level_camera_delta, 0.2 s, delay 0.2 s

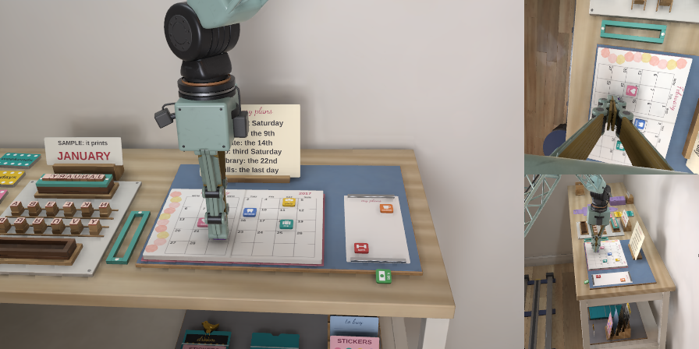R -107 577 788, -1 99 -12, 9 12 99, 0. Base. Camera 622, -3 52 86, 100 5 0

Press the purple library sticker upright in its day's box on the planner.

R514486494503492500540 B500500500
